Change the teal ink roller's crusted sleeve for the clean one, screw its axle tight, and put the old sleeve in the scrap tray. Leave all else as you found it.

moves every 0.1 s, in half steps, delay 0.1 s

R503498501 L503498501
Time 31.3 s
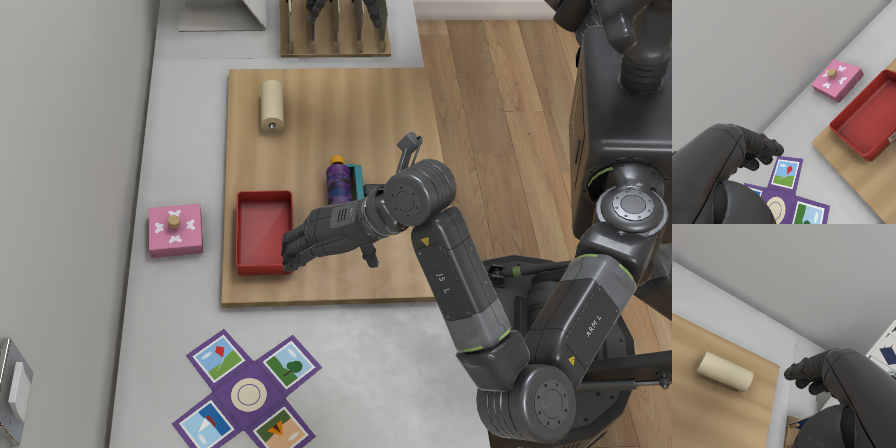C555 R514730524500600500401500516096t515488623i521606624m504606625r487607622l472604602e580713580 L508736401500600500599500484096t515512623i521394624m504394625r487393622l472396602e570731344

Rm500498500
Ri498500500m500481499r500489501l500498501
Ri496500500m500456485r500458494l502476507
Ri495500500m502446462r502437467l506446496
Rm502461457r503451448l507440468
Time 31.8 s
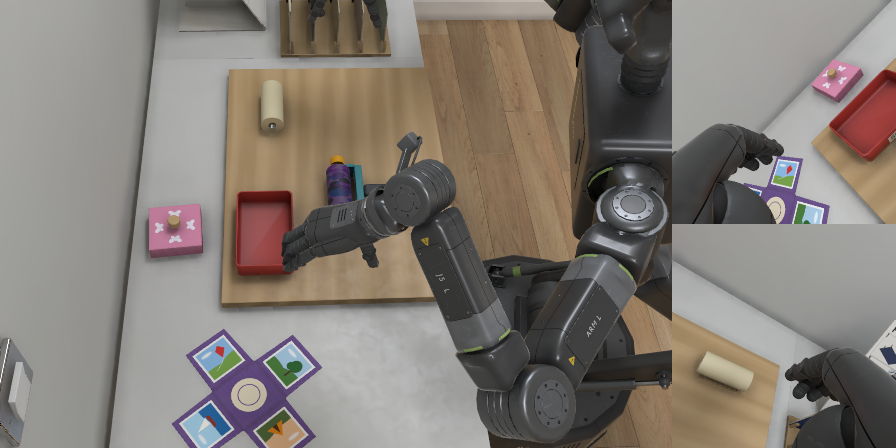C555 R514730524500600500401500516091t515488623i519605624m504582622r487588622l472597606e580713580 L508736401500600500599500484096t515512623i521394624m504394625r487393622l472396602e570731344

Ri498500500m502484471r502479458l505464455
Rl501490466
Rm500499494l500501485
Rm500500495r500500498
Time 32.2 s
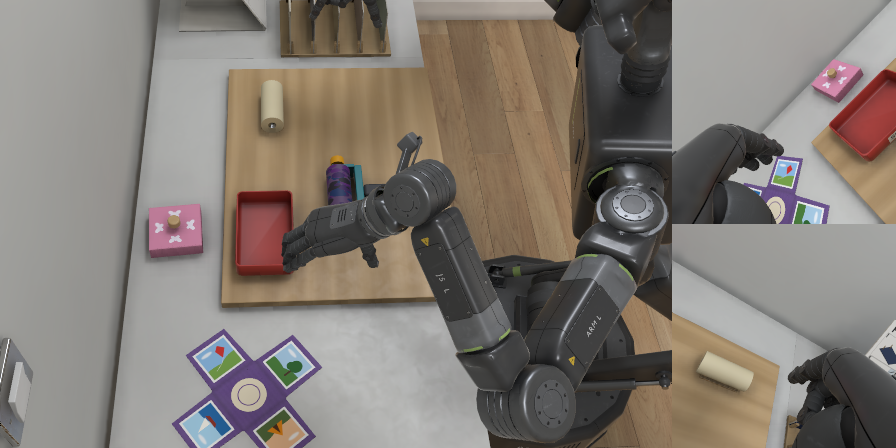C555 R514730524500600500401500516072t515488623i515605624m506544579r490539571l479538566e580713580 L508736401500600500599500484096t515512623i521394624m504394625r487393622l472396602e570731344

Rr500500498l500501497
Rr500500498 Li501500500r500511501l500502501
Rr500500498 Li502500500m501500500r500542494l502524507
Li502500500m502500500r502563467l506554496
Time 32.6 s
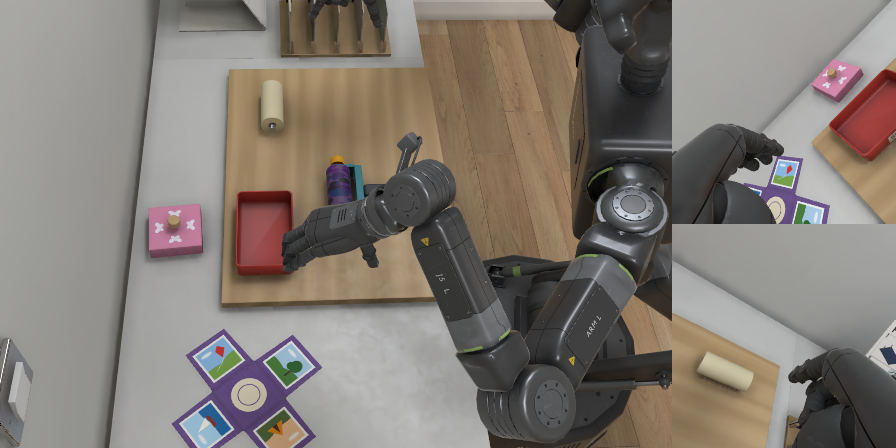C555 R514730524500600500401500516072t515488623i515606624m506544574r490539568l478539560e580713580 L508736401500600500599500484096t515512623i521394624m504394625r488396622l472396603e570731344

Rr500501499l501500500 Lr503549448l507560468
Rr500501499 Lr502521458l504536455
Ll501510466
Ll500500487
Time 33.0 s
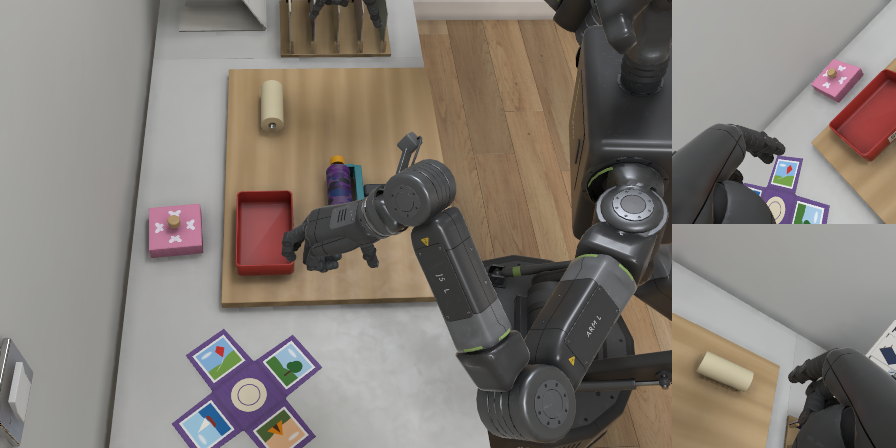C555 R514730524500600500401500516072t515488623i515606624m506544574r490540567l479539560e580713580 L508736401500600500599500484096t515512623i523394624m506394625r490460572l478462569e570731344

Li500502501r500499495l501499494
R500512483497498493500t500506502i500495502 L508504520502498499500t500494501i500509501m500506500
R495532455491496482500t500511502i500489502 L520516550504496499500t500489501i500514501m500512500
R491552428486494471500t500511501i500489501 L529530579506494498500t500488501i501512500m500512500
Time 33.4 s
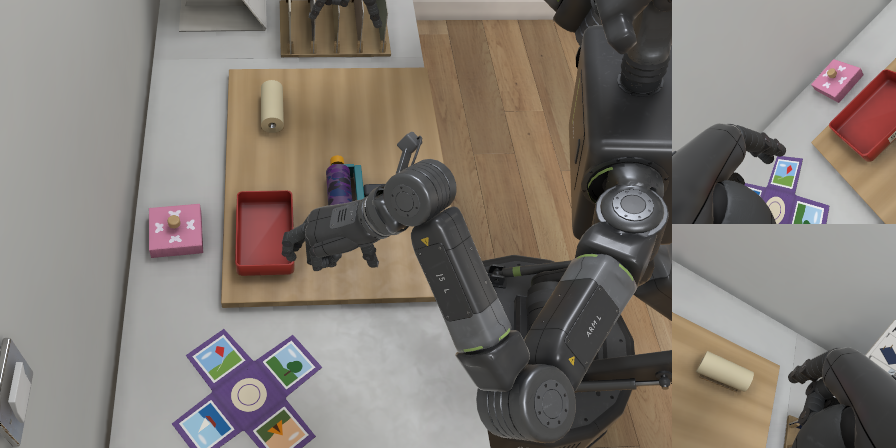C555 R514730523501600500401501515070t515489623i515604624m506544574r490540567l479539560e579713580 L509736401500600500599500485096t515511623i523398625m506395625r490460567l479461560e570731344

R490560416485492467500t500511500i500488500 L534536592506492498500t500487500i501510500m500512500
R491564411484492465500t500509499i500490499 L537538597506490498500t500488500i500511500m500512500
R491566411482492464500t500510500i500489500 L539538599506490498500t500489500i500504500m500512500
R491566411482494464500t500511500i500488500 L539538599507492497500t500495500i500504500m500505500e453502549
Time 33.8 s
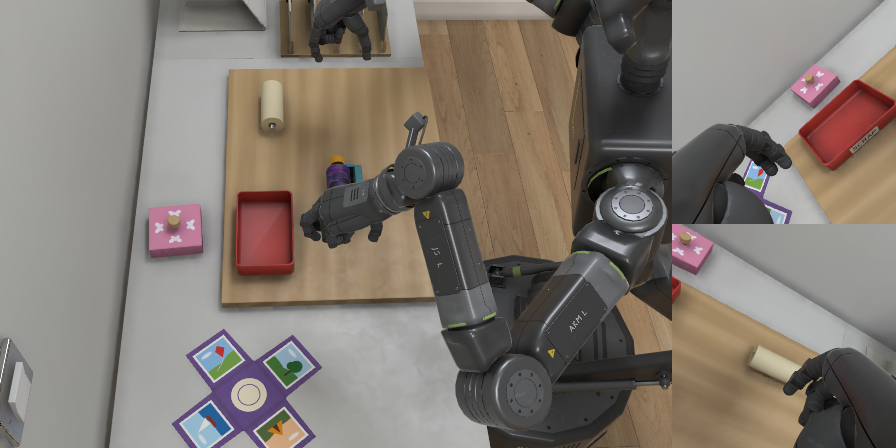C555 R513742506524596490404525509044t515506624i515586625m506544574r490540567l479539560e568718567 L515743420502600504600499491062t515492624i524417626m506414625r490460566l479461560e560735352

R491566413482492466500t500511500i500495500 L537536599507492497500t500496500i500503500m500503500e454496546
R491564413483492468500t500508500i500495500 L537536597507492497500t500492499i500505499m500504499r500500499l500500499e454484553
R491566418483494468500t500502500i500494500r500500499 L538538597507492497500t500499500i500501500m500502500r500501500l499500500e453484560
R494566436488496475500t501515497i502480496m500500497r500500497l500500498 L539538599507492497500t500493500i500504500m500504500r500500499l500500499e454478563
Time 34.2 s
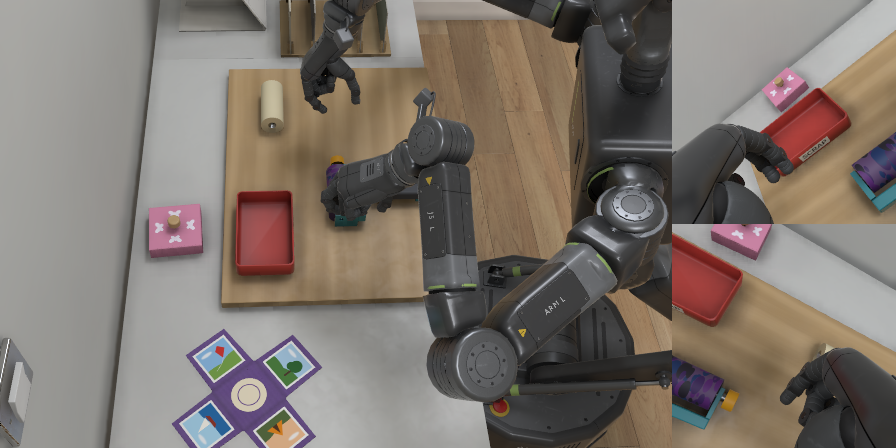C555 R512753491544588482411545501029t515517625i515578625m506544574r490540567l479539560e561724557 L521750436503600508600497495052t515486624i524420625m506419625r490460566l479461559e554734359

R497568460491496484500t500500499i500499500m501500500r500500499l500499500 L539536599507490497500t500502500i500499500m501499500r500500501l500500501e454472568
R502550484t500498500m500500501r500500501l500500501 L536536596508490499500e457478575
R503526497t499494501l500500501 L535540589506492498500t500504500m500498500e460480574
Ri499503500 L528546571506494498500e472492559
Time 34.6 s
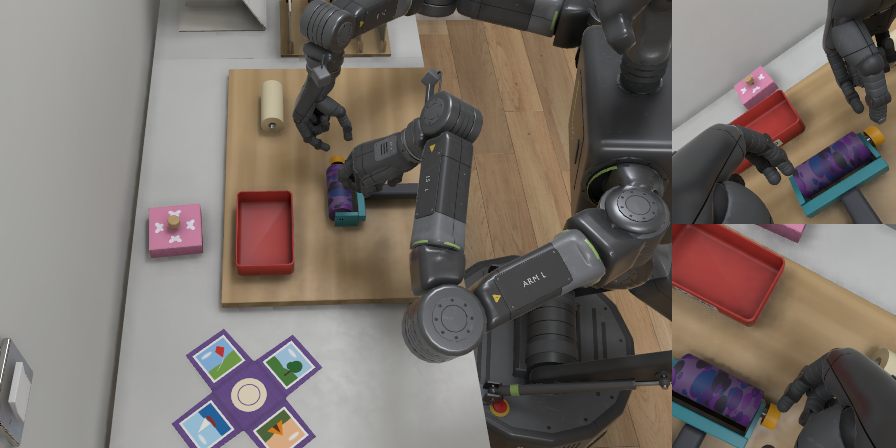C555 R511766481556580478417556495024t515519624i516573625m506544574r490540566l479539560e558731549 L528759456504599514600496502051t515485624i524420625m507420625r490460566l478461560e543729376

L517552543e485506534
L507542517
L504522505
hold
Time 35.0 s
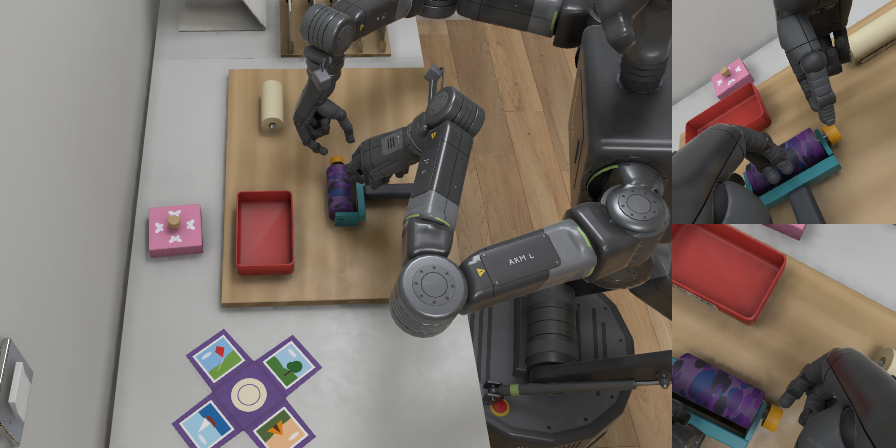C555 R511766481555580478417556496026t515518624i515575625m506544574r490540566l479539560e558731549 L531767464505599516600495504052t515486624i524420625m506420625r490460567l478461560e541729380

L503498501
hold
L502498499
hold
R503496501
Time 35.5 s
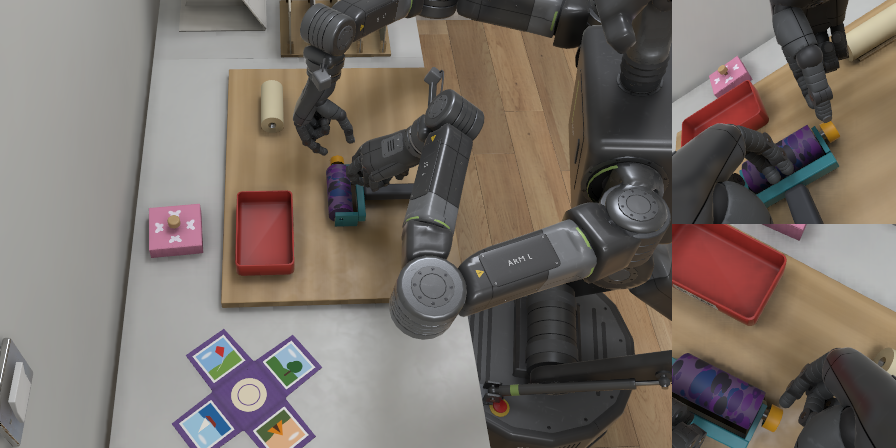C555 R511766481555581478417556496026t515518624i515575625m506544574r490540566l479539560e558731549 L531768464505599516600495504052t515486624i524420625m506420625r490460567l478461560e541730380

L502496499
R503496503
hold
R503496501
L503498501
R502504499t500503500i500497500 L504504500
R504530500t500505500i500496500r500500499 L506524500
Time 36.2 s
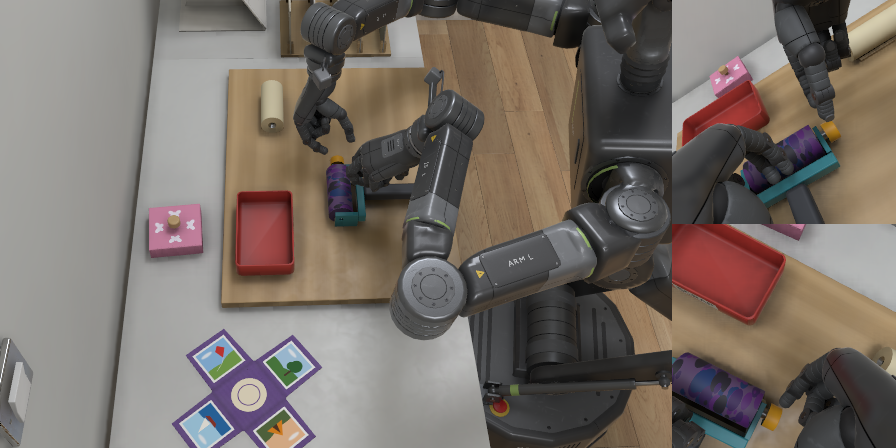C555 R511766481555581478417556496026t515518624i515575625m506544574r490540566l479539560e558731550 L531767464505599516600495504052t515486624i524420625m506420625r490460567l478461560e541730380

R506558500t501515498i501487498m500500497r500500497l500500498 L507546502
R506562500t500503500i500497500m500500499r500500499l501500500 L504550500
R504548500t500497501i500503501m500500501r500500501l500500501 L503540501
R504526500i499506501l500500501 L506528500
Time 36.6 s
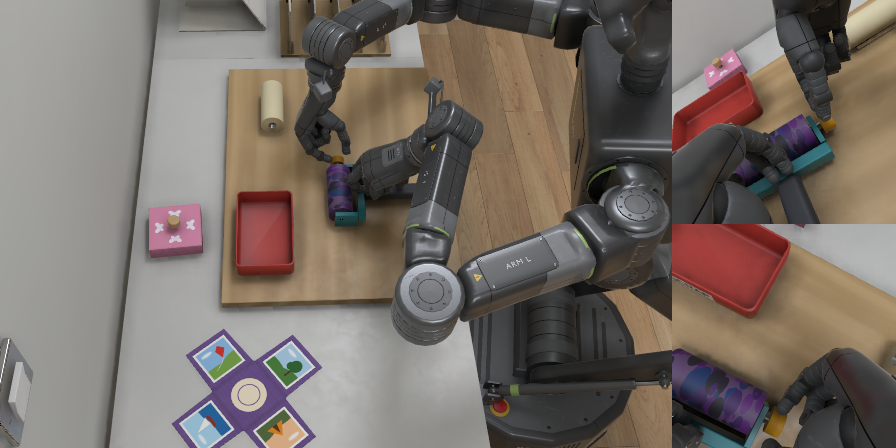C555 R511774481555581478417556496012t516528623i516567624m506544572r490540565l479539559e559735550 L532774464504599516600495504051t515486624i524420625m506421624r490460567l478461560e541734380

Rt500496500i500504500 Lm500497503
Ri500501500 Lm500497503
Lm500497504
Lm500496504
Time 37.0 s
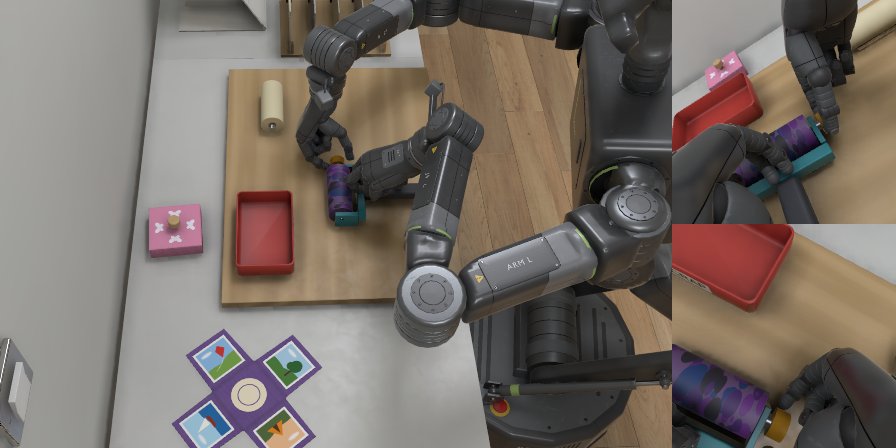C555 R512778481555581478417556496022t515522624i515573625m506544574r490540566l478539560e559737551 L531774464503599516600496504051t515486624i524420625m506422623r490460567l478461560e542734380

Lm500495505
Lt500500501m500494505
R500496500 Lm500493505
Lt499500501
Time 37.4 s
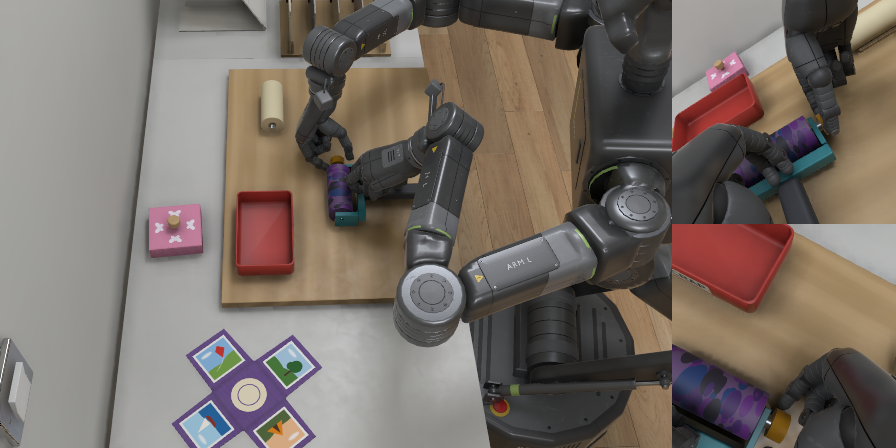C555 R512778481555581478417556496022t515521624i515573626m506544574r490540566l478539560e559737550 L531774464502599516600497504051t515487624i524420625m506423624r490460567l478461560e542734380

Lm500492505
Lm500491505
Lm500490505
hold
Rt500501500i500498500 L507528502500500494500m500489504
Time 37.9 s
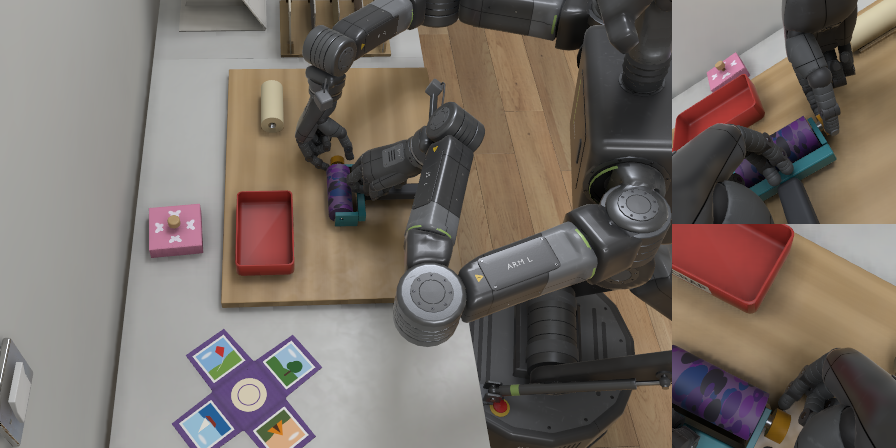C555 R512778481555581478417556496022t515521624i515573626m506544574r490540566l478539560e559737550 L531774464502599516600498504050t515486625i524420625m506423625r490460567l478461560e541734380

R503498501t500505500i500495500 Lm500488504
R505498502i500495500 Lt499501499
Rt500504500i500495500 Lm500487504
R503500501t500503500i500499499 L506530500
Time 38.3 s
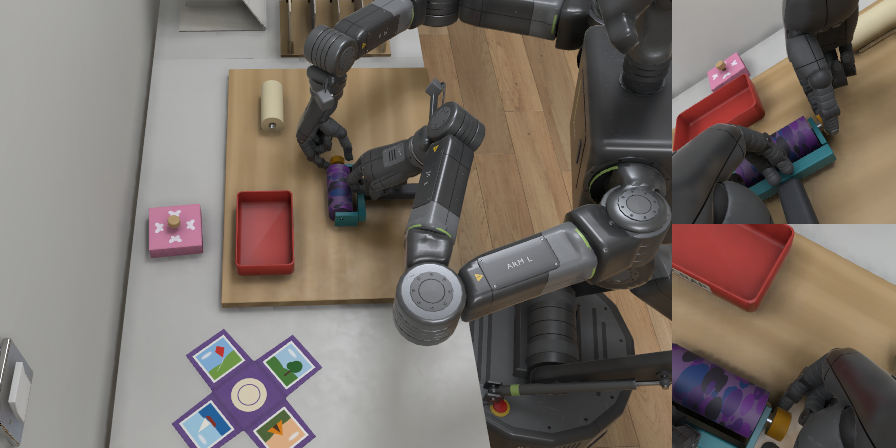C555 R512778481555581478417555496016t515526624i515570626m506544574r490540566l478539560e559737551 L531774464501599516600498505051t515486624i524420625m506422624r490460567l478461560e541734380

Rt500503500i500499499 Lm500486505
Rt500503500 Lm500485505
Rt500503500i499500500
Rt500503500 Lt500501500
Rt500503500 Lm500484504
Rt499503500
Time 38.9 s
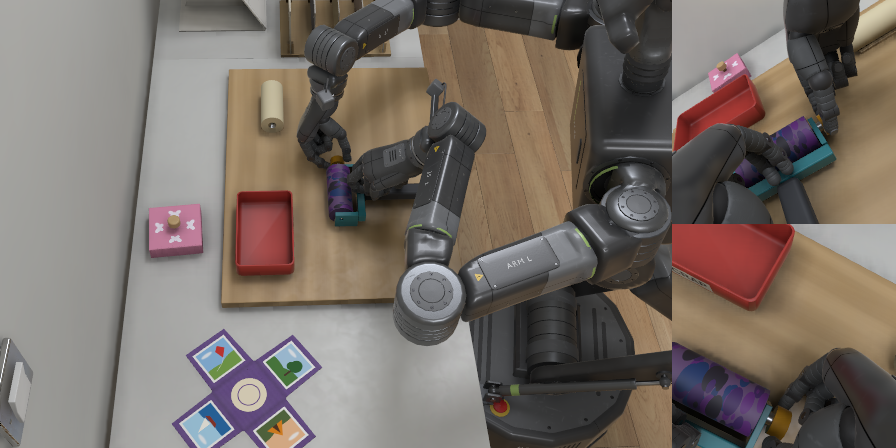C555 R513778481555581478417556496012t515531624i515572625m506544574r490540566l478539560e559737551 L531774464501599516600499505051t515486624i524420625m506422624r490460567l478461560e541734380

R503498501500500511500t499503500 Lm500484505
R504496500500500526500t500501499i501496499 Lt499502501m500484505
R507496502498502538500t502516494i503481495m500500498r500500498l501500498
R507498502497502542500t504530487i505467488m500500497r500500497 Lm500483504
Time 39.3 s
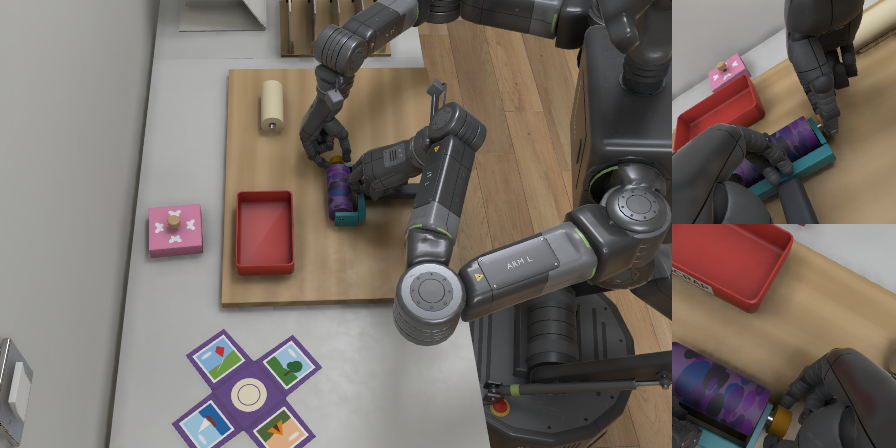C555 R513778481547586478412547496010t515533624i515571625m506544574r490540566l478539560e560738553 L532774464501599516600499505051t515486624i524420625m506422625r490460567l478461560e541734380

R507498502497500542500t505535482i506461483m500500497r500500497l501500497
R506496500499500541500t504534483m500500497r500500497
R506498500498500539500m500500497r500500497l501500498 Lt500503500m500483504
R504500500499500541500t504532484i506461482m500500497r500500497l500500498 Lt500504500
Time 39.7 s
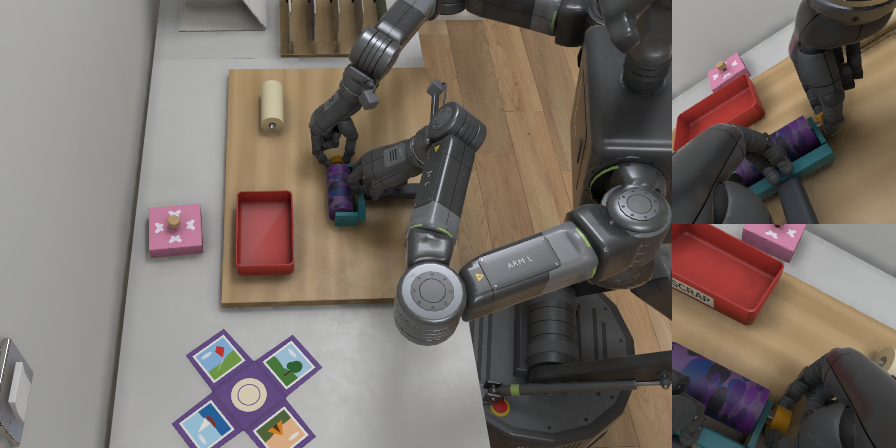C555 R514778481522595477402522496006t516536623i516570625m506544570r490540562l479539556e564739562 L532774464501599516600498505050t515485625i524420625m506421625r490460567l478461560e541734380

R504500500497500542500m500500497r500500497l500500498 Lm501483504
R504500500497500540500
R504500499497500529500m500500497r500501497l500501498 Lt500505500m501482504
hold
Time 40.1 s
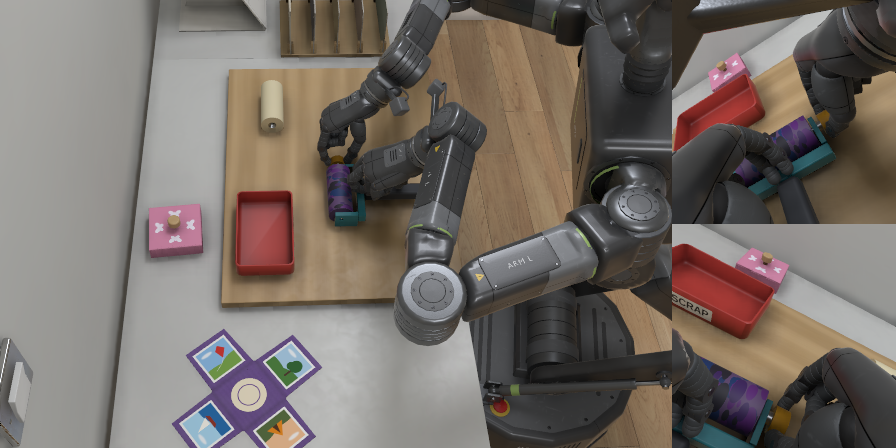C555 R514778481497597475400496495006t516536623i516569625m506544567r490540559l479539554e569742567 L532774464501599516600498505050t515485624i524420625m506421625r490460567l478461560e541734380

Rt504533483m500500497l500501498
Lm500482504
Rm500501498r500501499l500501499 Lt499504500
R497498499t502521492i503476492m500501500
Rt500504499i500496499m500500501r500500501l500500501
R498496501t500499500i500501500r500499501l500499501 Lm500481504
